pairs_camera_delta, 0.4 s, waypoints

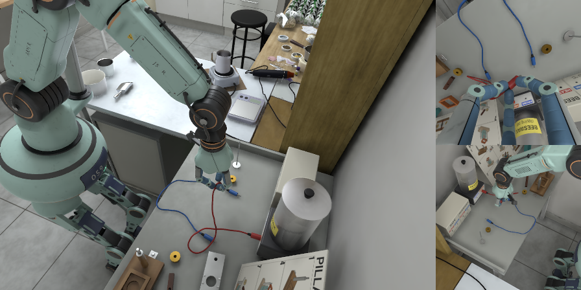R -5 106 720, 4 72 69, 97 -18 14, 13, tips 0 -9 146, 20 11 147, -9 7 144. Base. Camera 745, 4 -67 -74

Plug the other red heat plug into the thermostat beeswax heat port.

position x=+39 y=-7 z=+14 rotation rx=+0.4 ry=+27.2 rz=+7.4 grip=-13 thumb thumb_x=+0 thumb_y=+3 thumb_z=-2 index index_x=-1 index_y=+0 index_z=+0 middle middle_x=+4 middle_y=-4 middle_z=-2
